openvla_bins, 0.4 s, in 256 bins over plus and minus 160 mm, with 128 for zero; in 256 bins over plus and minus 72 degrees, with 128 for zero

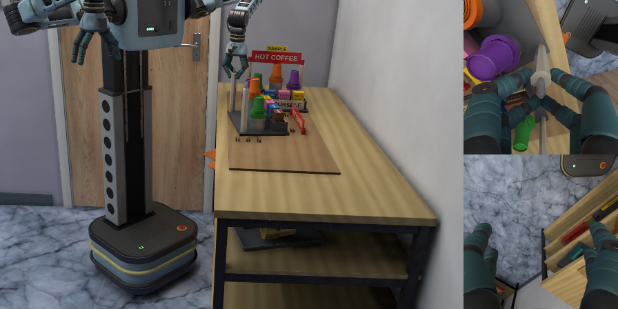R -414 -298 1460, -6 92 39, 67 -25 69, 112, tips 19 -66 131, 19 66 131, -19 66 131, -19 -66 131. L 15 -325 1935, -5 92 39, -95 -17 27, 16, tips 19 16 130, 19 -16 131, -19 -6 127, -19 6 127. Base. Camera 619, 6 -92 -39

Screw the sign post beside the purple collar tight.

128 128 128 128 128 128 255 128 128 128 128 128 128 128 128 128 128 128 128 135 132 120 123 205 160 4 128 128 128 128 128 128 128 128 128 128 128 128 128 128 128
